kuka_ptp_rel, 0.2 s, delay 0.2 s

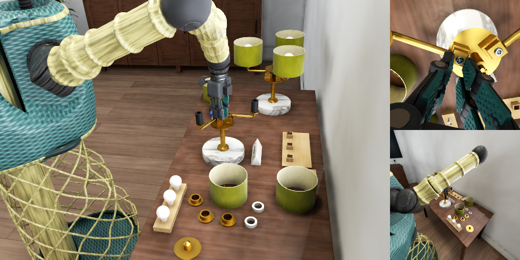R joints 133 48 28 123 -79 -54 -56, 606 -293 226, 0 0 -100, 93 38 0, 15. Torso joints 689. Base. Camera 0 -1370 937, 35 77 -53, 89 -46 -7

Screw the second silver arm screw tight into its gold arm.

PTP_REL {A1 0.08, A2 -0.04, A3 -0.18, A4 0.00, A5 0.06, A6 0.16, A7 1.16}
GRIP(0.4)
